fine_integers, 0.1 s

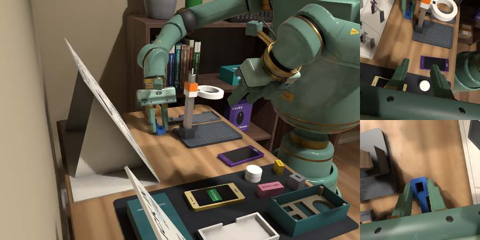R 522 -125 18, 1 34 -94, 100 -3 0, 27. L 443 153 206, 1 -65 -76, -100 0 -2, 40. Base. Camera 837 647 432, -40 -81 -42, -90 42 5
52246,-12545,1782,-20640,-20037,-3661,2704,44259,15315,20557,18124,-18274,6806,4002,0,0,0

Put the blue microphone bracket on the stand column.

52009,-12523,4228,-20636,-20038,-3668,1642,44245,15317,20582,18125,-18279,6814,4002,3,-6,-2
